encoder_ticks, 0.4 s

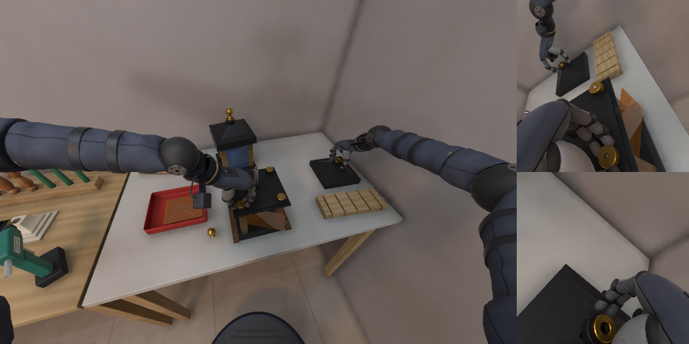R joints 86 43 -105 57 100 -36 -5, 716 -351 76, 1 -1 -100, 96 27 0, 47, tips 15 16 124, 24 77 126, 7 78 125, -10 40 66, -22 39 60. L joints 111 44 -113 126 86 -39 18, 417 51 181, 0 1 -100, -40 92 1, 18, tips 15 -31 124, 24 -65 125, 6 -62 124, -10 -43 56, -22 -41 51. Torso joints 696. Base. Head 0 45. Camera 132 0 590, 71 0 -70, 0 -100 0
3031,2542,849,2696,3181,1634,1996,47,15,16,124,24,77,126,7,78,125,-10,40,66,-22,39,60,3306,2546,761,3481,3024,1602,2257,18,15,-31,124,24,-65,125,6,-62,124,-10,-43,56,-22,-41,51,696,0,0,2048,2049,2558

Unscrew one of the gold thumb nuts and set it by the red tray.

3030,2543,851,2694,3184,1634,1992,47,15,16,124,24,77,126,7,78,125,-10,40,66,-22,39,60,3197,2490,897,3582,2691,1260,2921,2,20,-51,117,22,-54,122,6,-53,121,-10,-42,56,-22,-41,51,695,0,0,2048,2049,2558
